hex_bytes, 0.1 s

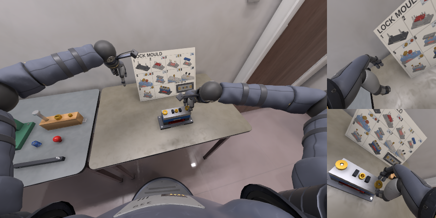R 133 451 386, 1 100 -1, -16 1 99, 31, tips 15 24 124, 24 70 126, 6 70 125, -10 41 65, -22 39 58. L -222 369 520, 0 100 0, 24 1 -97, 67, tips 15 -6 124, 24 -88 125, 7 -88 125, -10 -40 66, -22 -39 60. Camera 563, 0 77 63, 100 0 0

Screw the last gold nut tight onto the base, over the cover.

8008008007E4803675AD18008008008008008008008008008007F480180D7FF7FD8008008008008008004D8800800800800800800800800800800800800800800800
